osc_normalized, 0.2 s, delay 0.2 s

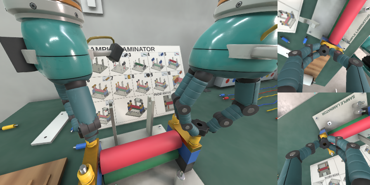R 324 -110 147, 1 2 -100, 11 99 2, 18, tips 0 -18 144, 12 16 146, -12 19 146. L 323 91 142, 0 0 -100, -76 -65 0, 19, tips 0 21 145, 12 -15 146, -12 -15 146. Base. Head 0 26. Camera 200 0 267, 90 0 -44, 0 -100 0

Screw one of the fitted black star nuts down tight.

[-0.004, 0.006, 0.000, -0.006, -0.002, -0.664, 0.95, 0.000, 0.000, 0.000, 0.000, 0.000, 0.000, 0.000, 0.000, 0.000, 0.000, 0.000, 0.000, 0.000, 0.000, 0.000, 0.94, 0.000, 0.000, 0.000, 0.000, 0.000, 0.000, 0.000, 0.000, 0.000, 0.000, 0.000, 0.000, 0.000, 0.000]
